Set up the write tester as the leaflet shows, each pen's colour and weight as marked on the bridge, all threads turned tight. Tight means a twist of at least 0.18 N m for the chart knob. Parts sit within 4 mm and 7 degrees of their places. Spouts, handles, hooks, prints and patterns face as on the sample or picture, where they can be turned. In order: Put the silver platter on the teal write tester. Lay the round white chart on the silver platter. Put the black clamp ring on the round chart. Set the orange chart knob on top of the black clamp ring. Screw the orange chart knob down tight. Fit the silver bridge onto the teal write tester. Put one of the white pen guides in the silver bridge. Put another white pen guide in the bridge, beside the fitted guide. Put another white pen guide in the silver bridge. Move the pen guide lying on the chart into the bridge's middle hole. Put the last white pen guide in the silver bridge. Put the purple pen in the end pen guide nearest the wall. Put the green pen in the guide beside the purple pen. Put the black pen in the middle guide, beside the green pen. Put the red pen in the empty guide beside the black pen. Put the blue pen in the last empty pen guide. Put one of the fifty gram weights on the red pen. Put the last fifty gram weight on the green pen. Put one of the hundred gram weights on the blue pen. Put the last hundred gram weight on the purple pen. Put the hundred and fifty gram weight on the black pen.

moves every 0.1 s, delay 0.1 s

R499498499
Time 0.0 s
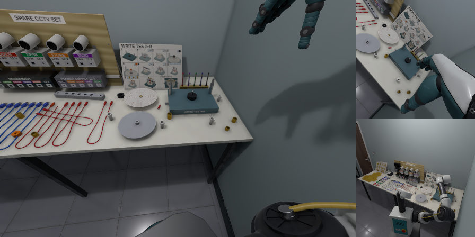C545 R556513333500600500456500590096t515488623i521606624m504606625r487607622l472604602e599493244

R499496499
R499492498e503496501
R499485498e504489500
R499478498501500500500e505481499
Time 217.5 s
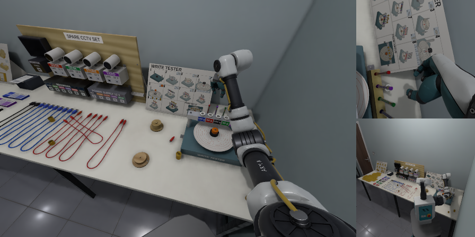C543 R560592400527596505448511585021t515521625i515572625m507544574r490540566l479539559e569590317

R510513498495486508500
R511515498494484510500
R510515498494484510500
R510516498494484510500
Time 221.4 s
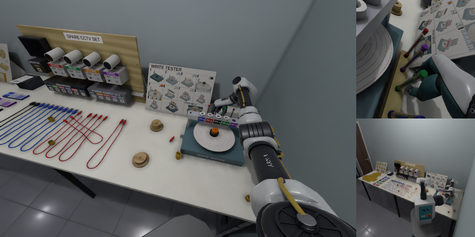C543 R567631399496599491410500543011t516529625i515566626m507544574r490540566l479539559e570583320

Rt500509497i501491497m500500497r500500497l500500498
Rt500512497i501489497l501500497
Rt501511497m500500497r500500497
Rt501511497m500500497r500500497l501501497
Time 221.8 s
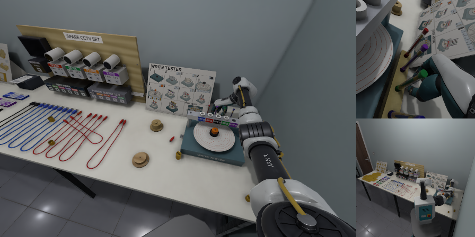C543 R567631399496599491410500543010t515530624i515565625m507544572r490540563l479539557e570583320

Ri502489497m500500497
Rm500500497r500500497l500500498
Rm500500497r500500497l500500498
R499492498
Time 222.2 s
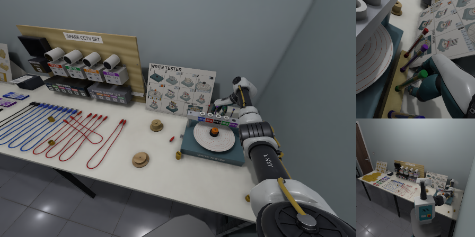C543 R567631399496599491410500543010t515530624i516565625m507544568r491540560l479540554e570583320

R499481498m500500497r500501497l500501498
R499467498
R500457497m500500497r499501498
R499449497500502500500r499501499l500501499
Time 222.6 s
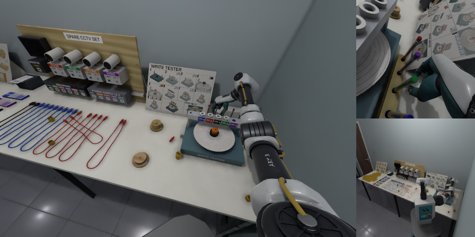C543 R567621399496599491410500543010t515530624i516565625m507544565r490541557l479540552e571581320

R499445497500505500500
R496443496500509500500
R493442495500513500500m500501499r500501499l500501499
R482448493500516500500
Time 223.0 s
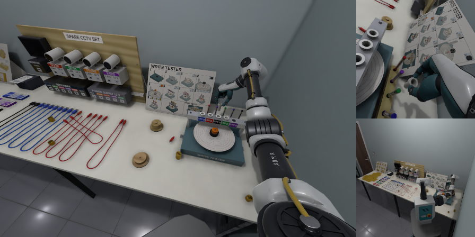C543 R566601399495600491414500552000t516536623i517558623m507544563r490542556l478542551e575578319

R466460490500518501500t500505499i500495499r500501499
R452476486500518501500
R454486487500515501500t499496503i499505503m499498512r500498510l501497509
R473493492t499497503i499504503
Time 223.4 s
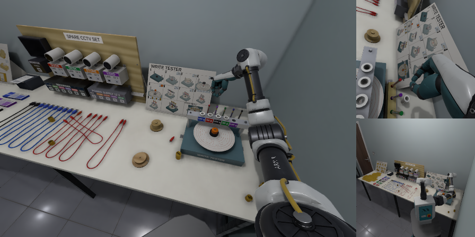C543 R551590395493600493428500570000t516539622i516555623m507544565r490542557l478541552e577584316

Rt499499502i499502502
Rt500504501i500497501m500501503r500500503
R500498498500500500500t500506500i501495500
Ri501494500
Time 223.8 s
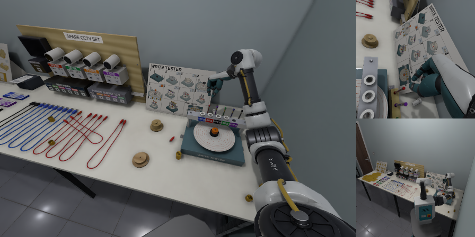C543 R549589395492599493430500571000t515540625i516556626m506543574r490540566l479539560e576585316

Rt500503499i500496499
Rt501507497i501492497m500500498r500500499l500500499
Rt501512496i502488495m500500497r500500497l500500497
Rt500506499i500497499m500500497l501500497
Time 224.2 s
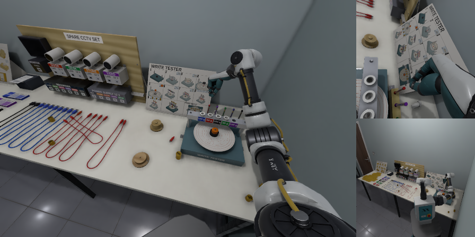C543 R549589395493599493430500572000t515540625i517550625m506544573r490540565l479539559e576585316

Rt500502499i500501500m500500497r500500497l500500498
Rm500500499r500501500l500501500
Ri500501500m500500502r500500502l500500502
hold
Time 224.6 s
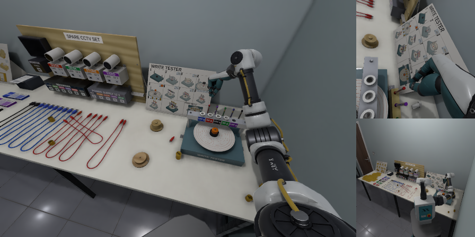C543 R549589395493599493430500571000t514539625i517550625m506544571r490541563l479540557e576585316

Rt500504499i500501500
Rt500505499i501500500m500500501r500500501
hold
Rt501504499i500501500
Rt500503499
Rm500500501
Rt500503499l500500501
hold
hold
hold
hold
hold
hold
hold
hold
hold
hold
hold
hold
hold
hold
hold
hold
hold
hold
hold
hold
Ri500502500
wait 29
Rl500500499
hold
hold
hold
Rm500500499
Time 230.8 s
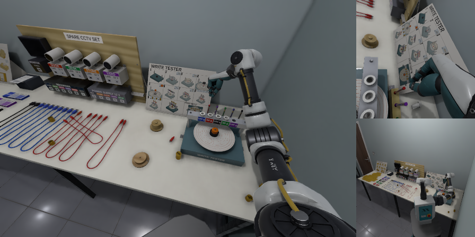C543 R549589395493599493430500571000t514539625i518550625m506544573r490540565l478539559e576585316

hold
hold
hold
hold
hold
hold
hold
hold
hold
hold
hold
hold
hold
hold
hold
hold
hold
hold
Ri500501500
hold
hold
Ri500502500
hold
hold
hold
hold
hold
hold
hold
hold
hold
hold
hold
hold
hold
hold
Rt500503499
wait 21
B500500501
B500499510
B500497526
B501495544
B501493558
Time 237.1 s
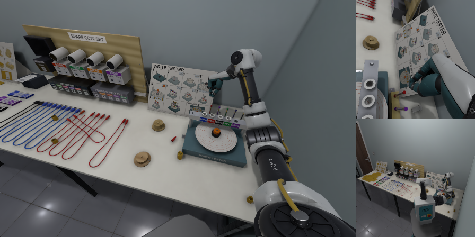C543 R549589395493599493430500571000t514539625i518550625m506544573r490540565l478539559e575585318

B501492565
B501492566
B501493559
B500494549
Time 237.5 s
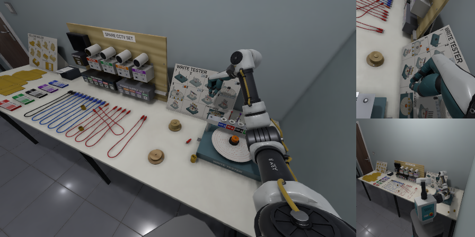C543 R549589395493599493430500571000t514539625i518550625m506544573r490540565l478539559e574585318

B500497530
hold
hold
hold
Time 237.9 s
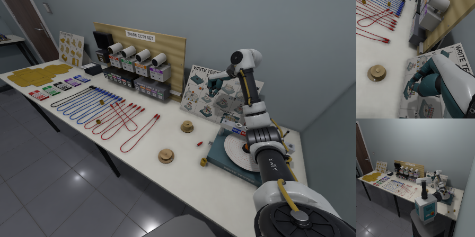C543 R549589395493599493430500571000t514539625i518550625m506544573r490540565l478539559e576585316

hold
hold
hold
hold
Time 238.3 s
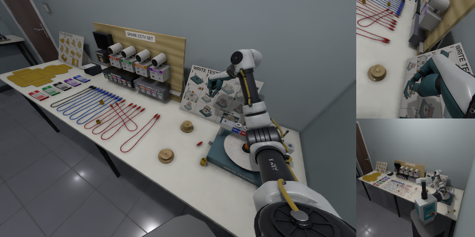C543 R549589395493599493430500571000t514539625i518550625m506544573r490540565l478539559e576585316

hold
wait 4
R510495495
R523491492500499499500t500498499i499506501
R542490488500499498500t500489500i498518503m500500501l500500501
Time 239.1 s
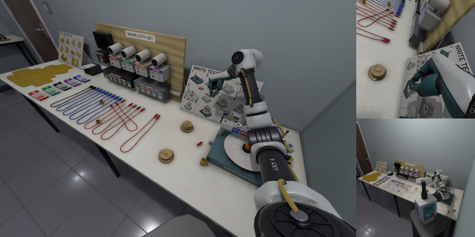C543 R553588394493600493430500571000t514538625i518551625m506544573r490540565l478539559e580583315

R553491486500498497500t500484500i498519501
R559491486501499497500t500486500i498521501r500500501
R560489486501499497500i499512499
R560488488501499497500i499504498
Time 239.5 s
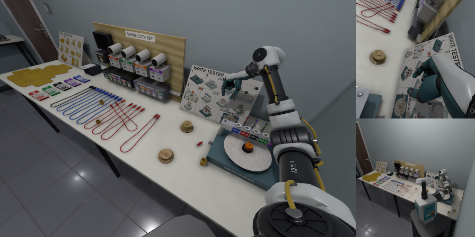C543 R574585389497600494429502570020t514523624i515572627m506544574r490540566l478539560e595574307

R560489489500498497500t501500500
R561489491500499497500
R561490492500499497500t500501500
R561495493500500496500
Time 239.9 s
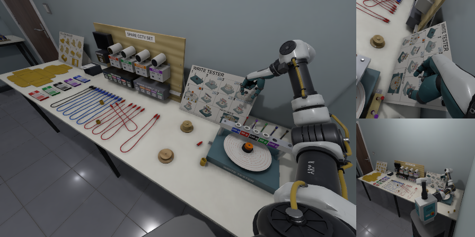C543 R598581386501600494428505569019t515523624i515571625m506544574r490540566l478539560e600566305

R557504493500499496500
R549522493500499496500
R537539494500499497500
R524553495500500496500
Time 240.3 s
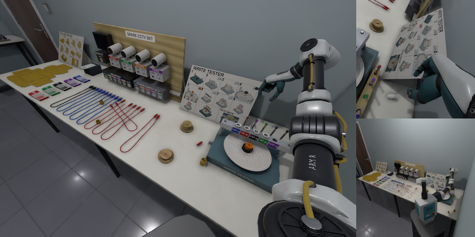C543 R617589385504600494427507568019t515523624i515571625m506544574r490540566l478539560e597563308

R515559496500500496500t500501500
R507561496
R502560497501500497500
R499556497
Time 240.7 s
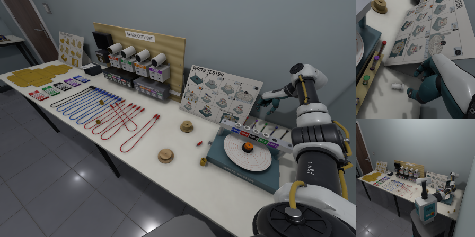C543 R622612384508599493427510568018t515524624i515571625m506544574r490540566l478539560e601570303

R499550497
R498538497
R498527498
R498512498
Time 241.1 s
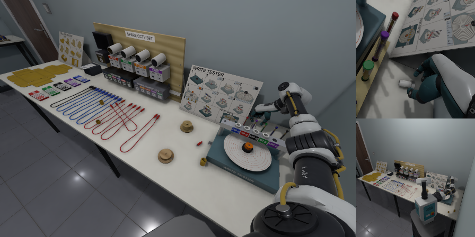C543 R622629384509599494428511568018t515524624i515571625m506544574r490540566l478539560e599575302

hold
hold
hold
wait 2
R498497496
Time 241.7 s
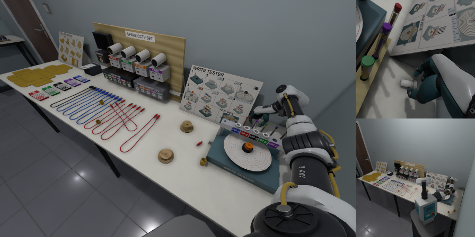C543 R622630384509599494428511568018t515524624i515571625m506544574r490540566l478539560e598576303

hold
hold
hold
R498505496
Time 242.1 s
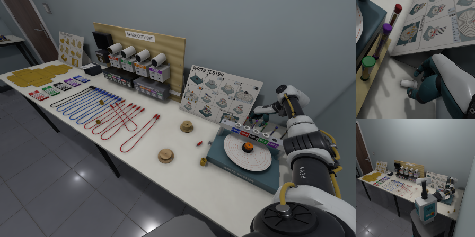C543 R622630384509599494428511568018t515524624i515571625m506544574r490540566l478539560e599576303

R498511496
R498516496
R499515497
R498513497
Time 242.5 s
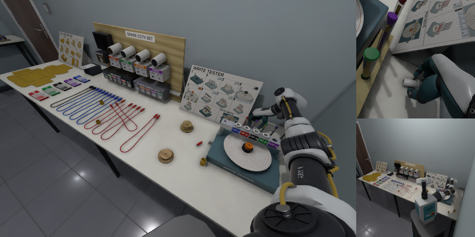C543 R622636384509599494428511568018t515524624i515571625m506544574r490540566l478539560e597578304

R498510497
hold
hold
R498499496
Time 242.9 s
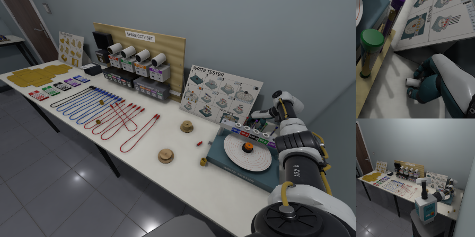C543 R622639384509599494428510568018t515524624i515571625m506544574r490540566l478539560e595578306

Rt500504500i500497500
hold
Rt500504500
Rt500504500i500497500
Rt500504500i500497500
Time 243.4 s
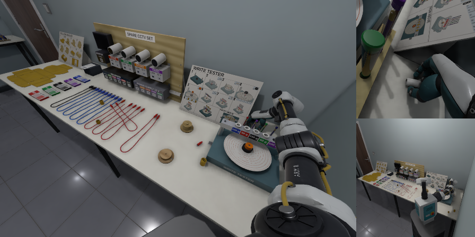C543 R622639384509599495428510568013t515528624i515570625m506544574r490540566l478539560e595579305

Ri500496500
Rt500503500
Rt500504500i500496500
Ri501496500
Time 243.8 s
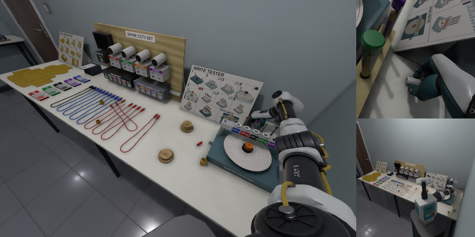C543 R622639384509599495428510568008t515532624i515568626m506544574r490540566l478539560e595579306

Rt500504500i501495500
Rt500504500i501494500
Rt500501499i500497499
Rt501505498i501492498m500500499r500500498l501500499
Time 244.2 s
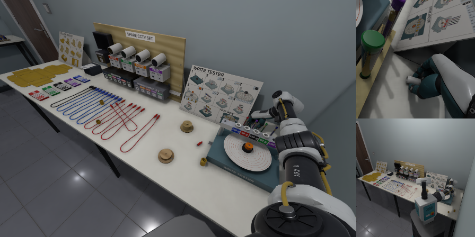C543 R622638384509599495428510568005t515535625i515566626m506544574r490540566l478539560e595578306

Rt501510496i502488496m500500497r500500497l501500497
Rt501513496i502487496
Ri502487496m500500497r500500497l501500497
Rm500500497r500500497l501500497
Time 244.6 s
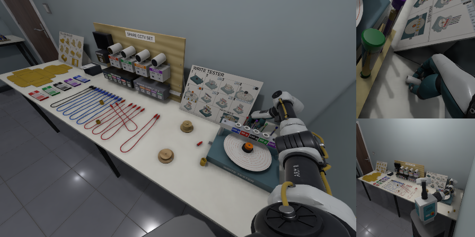C543 R622639384509599494428510568003t516536624i516564625m506544571r490540564l479539557e595579305

Rm500500497
Rm500500497r500500497l500500498
Rm500500497r500500497l500500498
R499492496
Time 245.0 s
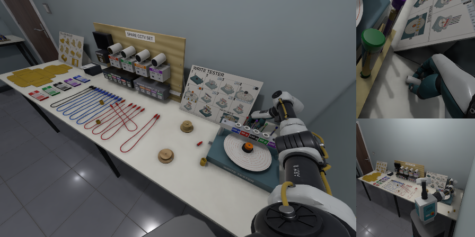C543 R622639384509599494428510568003t516536624i516564625m506544568r490540560l479539554e595579305

R499482496m500500497r500501497l500501498
R499469497
R498461496m500500497
R498457496
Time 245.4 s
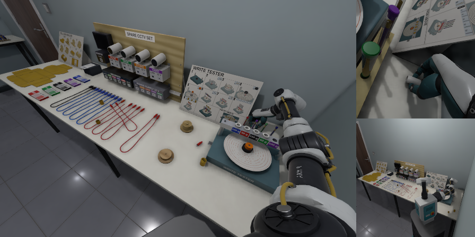C543 R622632384509599494428511568003t516536624i516564625m506544565r491541557l479540552e599576302

R498456496m500501498r499501499l500501499
R498455497
R498454497
R497449497500501501500r500502499l500501500
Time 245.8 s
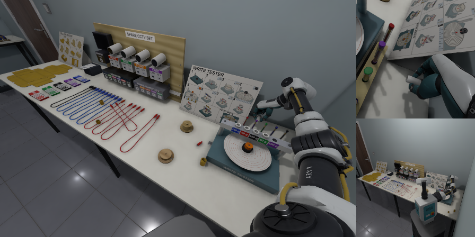C543 R622616384509599494428511568003t516536624i516564625m506545562r490542556l478541551e602570301

R496443497501502501500
R493437497501503501500
R488437497501504501500
R477445499501505501500
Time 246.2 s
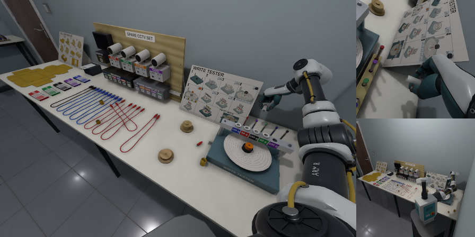C543 R621594384508600495429509570003t516536624i516564625m507545562r490543556l478542551e601564303

R463458501501507501500
R451476504501509501500
R443492507501511501500
R440505509501512501500
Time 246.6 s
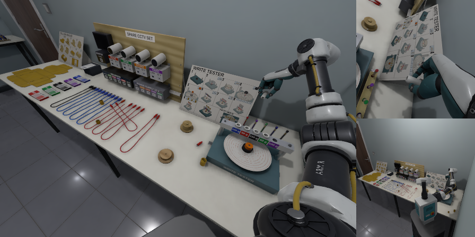C543 R606580386507600496437508577003t516536624i516564625m507545562r490543556l478542551e605563300

R440513508501514501500
R442517505501515502500
R447519501501516502500
R459517499501513501500
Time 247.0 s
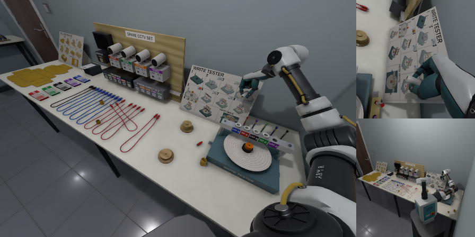C543 R584586389505600495452507587003t516536624i516564625m507545562r490543556l478542551e606567297

R472515498501510501500
R484510499501507501500
hold
R498500498
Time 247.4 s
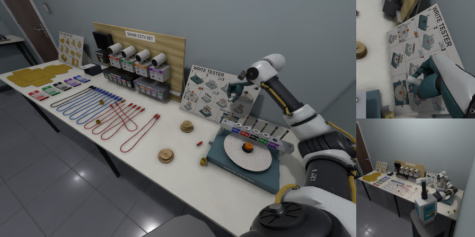C543 R574592389503600496463505593003t516536624i516564625m507545562r490543556l478542551e605571297

hold
hold
hold
R500498499
hold
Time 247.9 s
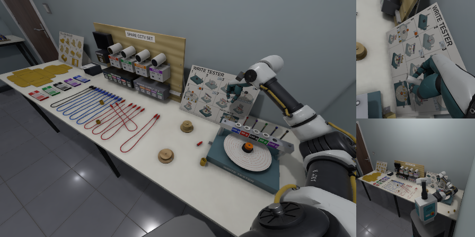C543 R574592389503600496464505593003t516536624i516564625m507545562r490543556l478542551e605571297

R500499499e497501500
Re497499499
hold
R499500498e497498498
Re496496498
